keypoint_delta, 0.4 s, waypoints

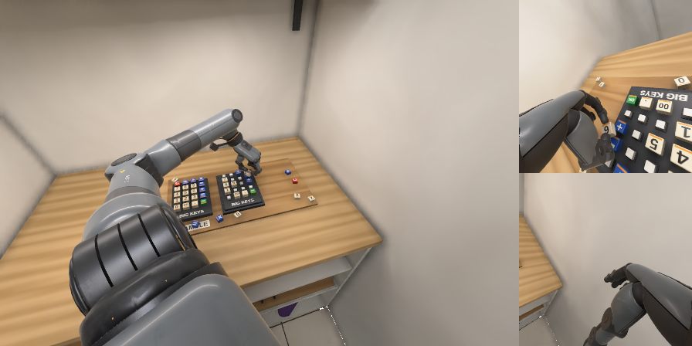R 340 199 133, 0 100 0, 77 0 64, 96, tips 17 -13 122, 29 106 123, 6 107 125, -18 107 121. L -39 539 605, 0 100 1, -95 -1 30, 7, tips 17 -30 108, 25 -61 109, 6 -45 63, -14 -42 56. Base. Head 50 42. Camera 608, 0 67 75, 100 0 0

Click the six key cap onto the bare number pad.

R500500500500501500501501498 L477503473514499507485499490t503484492i499516490m500501501r500501501 B500500500
